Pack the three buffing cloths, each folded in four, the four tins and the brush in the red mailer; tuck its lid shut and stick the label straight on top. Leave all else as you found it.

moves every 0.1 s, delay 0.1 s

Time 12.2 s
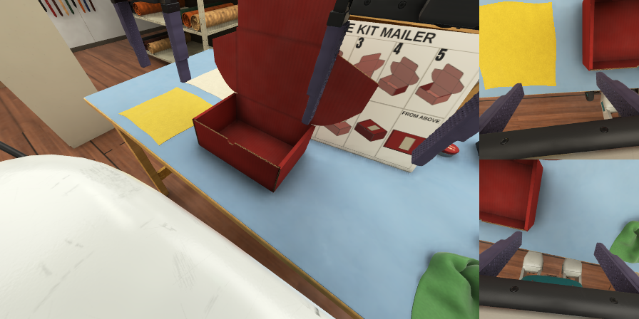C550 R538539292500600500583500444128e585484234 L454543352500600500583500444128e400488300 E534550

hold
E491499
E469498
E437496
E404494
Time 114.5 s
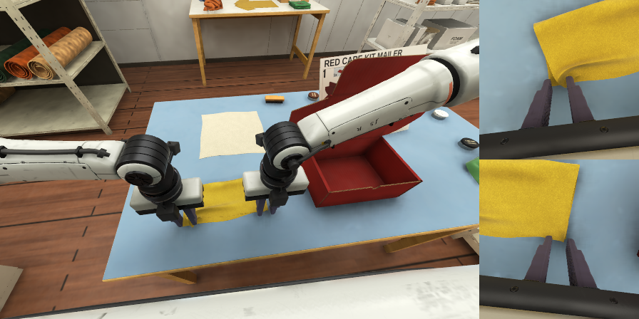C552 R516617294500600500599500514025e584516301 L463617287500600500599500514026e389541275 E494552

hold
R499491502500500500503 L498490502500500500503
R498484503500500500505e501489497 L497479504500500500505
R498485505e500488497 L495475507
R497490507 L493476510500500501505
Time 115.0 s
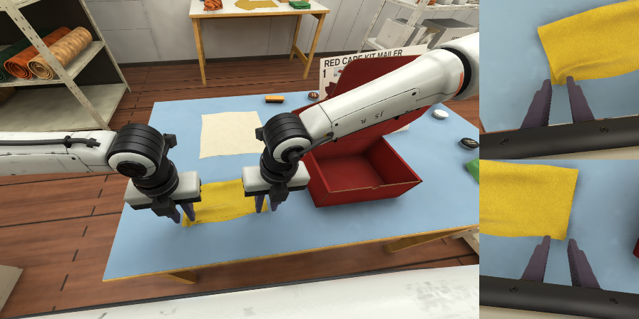C552 R515612296500600500599500514030e584513300 L462610288500600500599500514031e388537275 E494552

R495494511 L489479516
R494497514500500500503 L486481521
R493499516 L484482524
R493499516 L483484526500500500503
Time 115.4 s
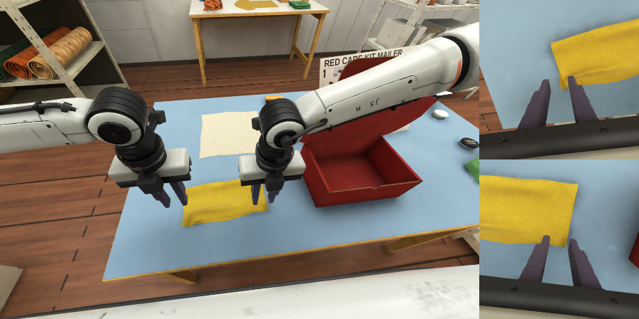C552 R513610302500600500599500514033e582513301 L456601297500600500599500514032e385532273 E494552

R493499515 L483486525
R494499514 L484488522e495491495
R495500511 L488491517
R497500507500500500503 L493494511
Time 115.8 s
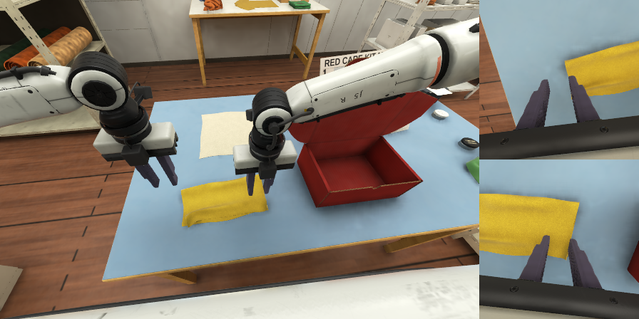C552 R510609307500600500599500514033e580514301 L449595306500600500599500514035e383529271 E494552

L496497506
R500500501
hold
hold
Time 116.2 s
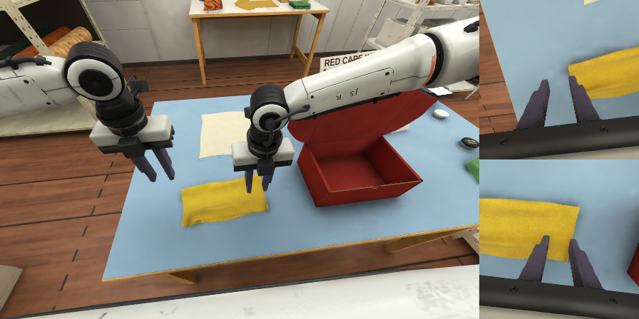C552 R510609308500600500599500514036e579514302 L448594308500600500599500514035e383529271 E494552

hold
hold
R498510502
R497519504
R498519503
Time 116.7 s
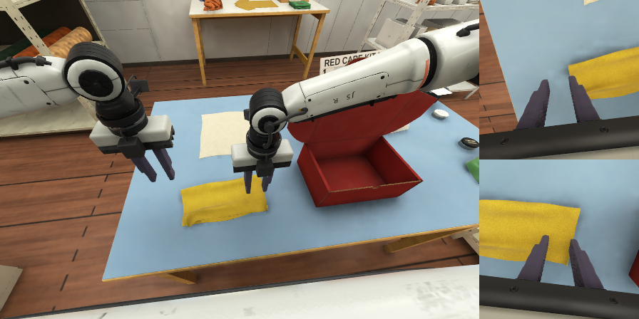C552 R509614309500600499599500514036e578516303 L448594308500600500599500514035e383529271 E494552

R500514502
R500510500
R500508500
R500505500
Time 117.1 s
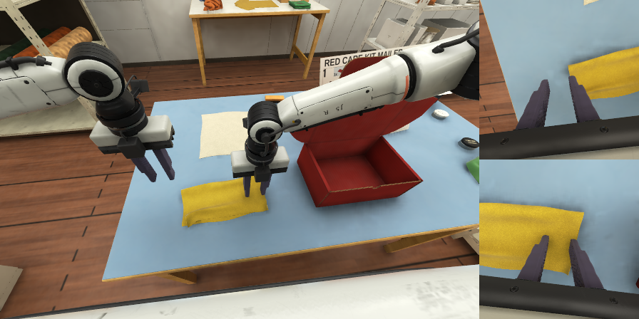C552 R509619309500600499599500514036e577519303 L448594308500600500599500514035e383529271 E494552

R500503500
R500503500500500500497
R500502500500500500509
R500502500500500500504
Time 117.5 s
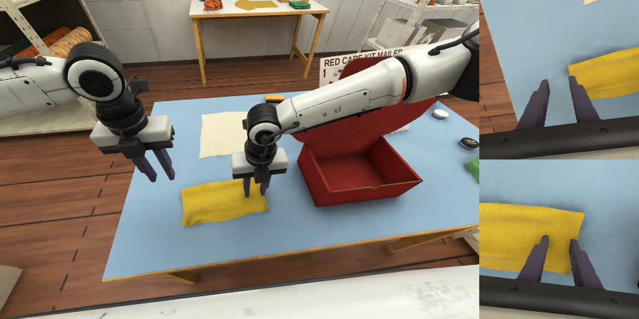C552 R509619309500600500599500514034e577519304 L448594308500600500599500514035e383529271 E494552

hold
hold
hold
hold
